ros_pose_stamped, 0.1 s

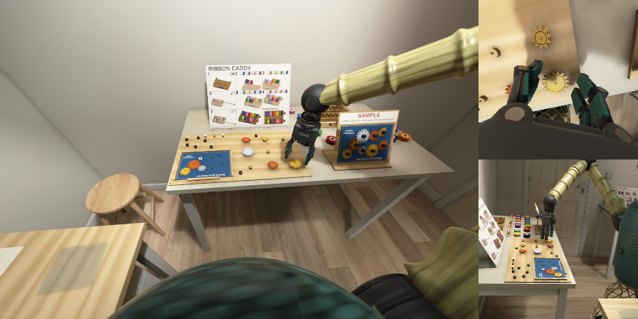R 560 -334 849, 0 0 -100, -61 -79 1, 65. Camera 130 -16 1300, 70 -13 -70, -19 -98 0
pose: {position: {x: 0.5597, y: -0.3339, z: 0.8494}, orientation: {x: 0.946, y: -0.324, z: -0.001, w: 0.003}}
gripper: {position: 0.0648}

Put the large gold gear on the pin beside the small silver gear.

pose: {position: {x: 0.5591, y: -0.3332, z: 0.8440}, orientation: {x: 0.946, y: -0.324, z: -0.001, w: 0.003}}
